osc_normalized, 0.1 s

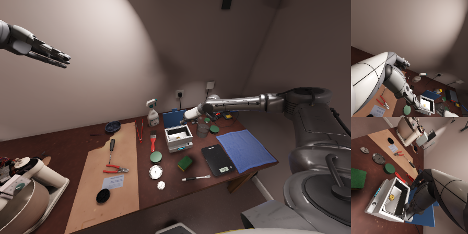R 648 -262 248, 27 -1 -96, 14 99 3, 29, tips 14 19 123, 17 82 124, 7 47 80, -11 43 71. L 643 212 705, 17 -76 -62, -86 -43 28, 104, tips 9 10 133, 25 -112 135, 7 -113 135, -11 -113 131. Camera 137 -24 817, 71 -21 -67, -28 -96 0

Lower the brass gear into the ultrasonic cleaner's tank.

[-0.028, -0.032, 0.021, -0.010, -0.033, -0.023, 0.44, 0.000, 0.000, 0.000, 0.000, 0.000, 0.000, 0.000, 0.000, 0.000, 0.000, 0.000, 0.000, 0.000, 0.000, 0.000, 0.000, 0.000, 0.000, -1.00, 0.000, 0.000, 0.000, 0.000, 0.000, 0.000, 0.000, 0.000, 0.000, 0.000, 0.000, 0.000]
